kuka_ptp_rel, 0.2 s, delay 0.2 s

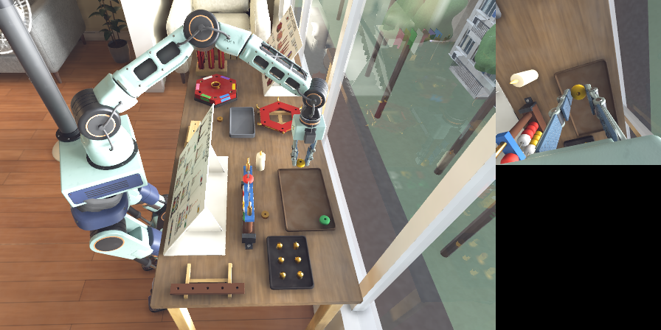R joints -8 59 -43 74 41 62 -108, 615 -166 114, 0 0 -100, 93 -37 0, 33. Torso joints 375. Base. Camera 140 -758 921, 27 60 -75, 92 -39 2

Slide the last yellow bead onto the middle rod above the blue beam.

PTP_REL {A1 -1.15, A2 -5.73, A3 -1.81, A4 7.44, A5 -1.76, A6 -1.33, A7 -3.20}
GRIP(19.1)
